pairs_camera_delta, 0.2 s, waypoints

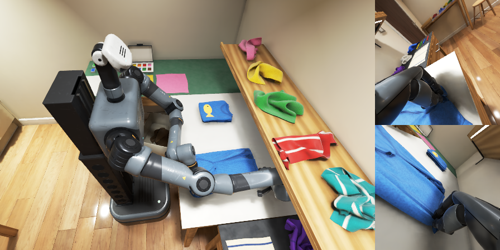R 384 289 953, 8 56 83, -6 -82 56, 0, tips 15 40 123, 24 52 125, 6 53 125, -13 48 121. L 31 322 905, 1 63 78, -46 -69 56, 0, tips 15 -40 124, 24 -53 125, 6 -54 125, -13 -48 121. Base. Camera 1721, 5 -64 -77

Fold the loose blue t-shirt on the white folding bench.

R: position x=+0 y=+0 z=+0 thumb thumb_x=+7 thumb_y=+38 thumb_z=-21 index index_x=-2 index_y=-23 index_z=-12 middle middle_x=+0 middle_y=-12 middle_z=-7 ring ring_x=+0 ring_y=+0 ring_z=+0 | L: position x=+0 y=-9 z=-2 rotation rx=-2.5 ry=+1.3 rz=+1.1 thumb thumb_x=+8 thumb_y=-39 thumb_z=-22 index index_x=-2 index_y=+23 index_z=-12 middle middle_x=+0 middle_y=+13 middle_z=-6 ring ring_x=+0 ring_y=+1 ring_z=+0 | base forward=+0 left=+0 turn_left=+0.0
